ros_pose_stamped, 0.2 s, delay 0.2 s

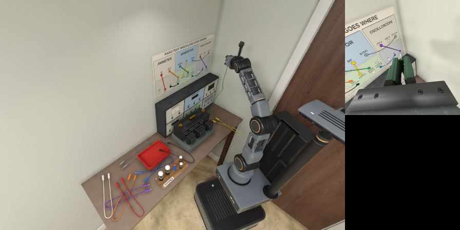R 7 -484 569, -22 -95 -21, -97 23 -2, 11. Base. Camera 688 397 1039, -23 -69 -68, -95 31 1
pose: {position: {x: 0.0072, y: -0.4841, z: 0.5691}, orientation: {x: 0.480, y: -0.614, z: 0.397, w: 0.485}}
gripper: {position: 0.0106}
base: {forward: 0.0000, left: 0.0000, turn_left: 0.000}

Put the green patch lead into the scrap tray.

pose: {position: {x: 0.0956, y: -0.4403, z: 0.6861}, orientation: {x: 0.451, y: -0.534, z: 0.527, w: 0.483}}
gripper: {position: 0.0002}
